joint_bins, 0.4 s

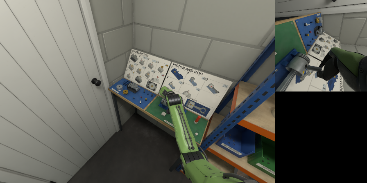R joints 20 14 91 -50 -52, 658 -321 140, 47 -67 -57, 81 58 0, 4, tips 15 34 124, 16 60 125, 7 45 62, -10 43 56. Torso joints 827. Base. Camera 132 -12 703, 71 -11 -69, -15 -99 0

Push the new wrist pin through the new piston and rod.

128 128 126 130 130 0 128 128 128 128 128 128 128 128 128 128 128 128 128 128 128 128
